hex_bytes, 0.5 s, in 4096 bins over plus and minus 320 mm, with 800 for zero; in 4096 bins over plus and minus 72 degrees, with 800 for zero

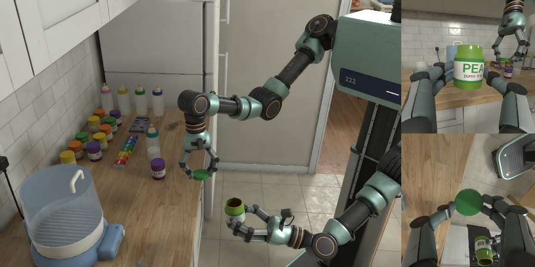R -3 669 885, 8 99 -12, 96 -5 28, 45, tips 0 -31 145, 12 32 146, -12 30 146. L 99 685 705, -94 -21 27, 26 5 96, 47, tips 0 33 145, 12 -31 147, -12 -31 146. Camera 1753, 0 51 86, 100 0 0

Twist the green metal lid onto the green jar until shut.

4BD88C74377976F63EC36800800800800800800800800800800800800800800800BE2800800800800800800800800800
